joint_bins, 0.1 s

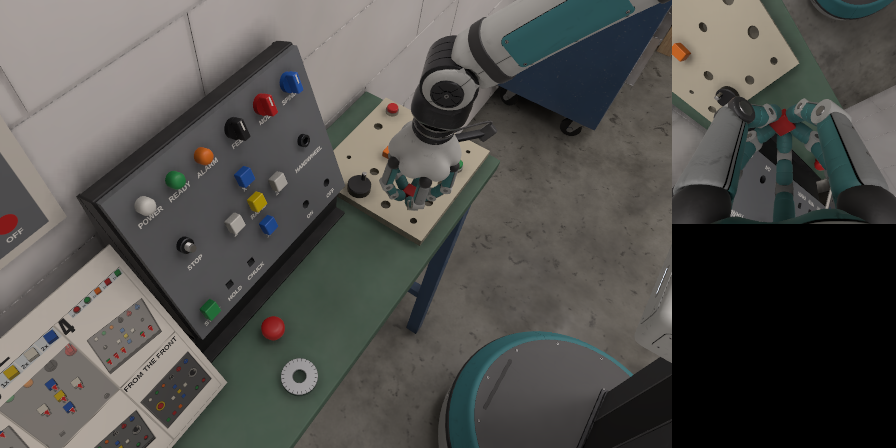R joints -18 24 115 -2 37 -70, 530 143 138, 7 -1 -100, 1 100 -1, 19, tips 0 -18 146, 16 -5 145, 9 14 146, -9 14 146, -17 -5 146. Torso joints 774. Base. Camera 341 665 831, 30 -47 -83, -82 -58 4

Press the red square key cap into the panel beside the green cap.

117 123 132 113 119 151 6 128 128 128 128 127 129 130 127 129 128 128 128 128 127 129 128 128 128 128
